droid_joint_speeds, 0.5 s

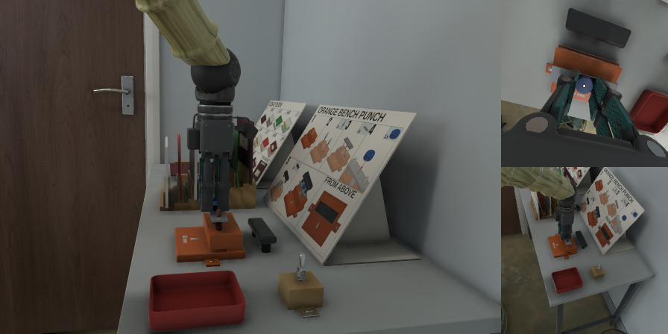R joints 139 7 38 103 -37 -52 47, 692 37 94, 0 1 -100, 10 -100 -1, 29. Torso joints 414. Camera 673 -664 287, 12 98 -18, 99 -11 3

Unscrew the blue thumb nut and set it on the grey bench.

[0.01, -0.02, 0.02, 0.02, 0.00, 0.01, 0.04, 0.75, 0.000]
